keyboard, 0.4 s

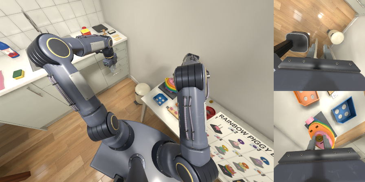R 329 595 458, 0 100 1, -99 0 -15, 24. L -189 530 538, 0 100 0, 37 0 93, 29. Base. Camera 749, 0 85 53, 100 0 0

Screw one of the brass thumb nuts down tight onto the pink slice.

R> z10
